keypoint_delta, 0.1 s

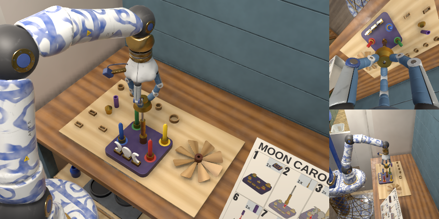R -44 688 707, 1 100 -1, 20 0 98, 28, tips 0 -22 146, 19 11 146, -19 11 146. Camera 921, 2 72 69, 100 -3 0

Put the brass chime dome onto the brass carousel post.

R500521500503501514497501486t500508497i490493495m510493495
